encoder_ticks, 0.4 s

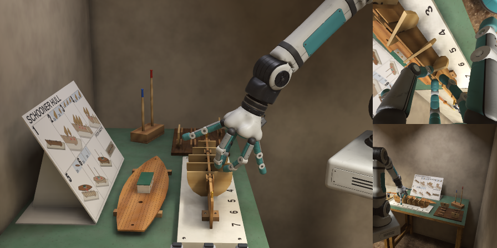R joints -54 2 130 -18 25 -58, 366 374 122, 34 26 -90, -61 79 0, 20, tips 0 -18 147, 112 -36 130, 11 14 147, -11 15 147, -108 -35 133. Torso joints 574. Base. Camera -173 1214 517, 59 -76 -28, -79 -62 1
1430,2071,3527,1845,2328,1384,20,0,-18,147,112,-36,130,11,14,147,-11,15,147,-108,-35,133,574,0,0,2048

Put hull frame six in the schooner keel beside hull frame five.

1484,2050,3487,1818,2406,1465,20,0,-18,146,112,-37,129,11,14,147,-11,14,147,-111,-36,131,574,0,0,2048
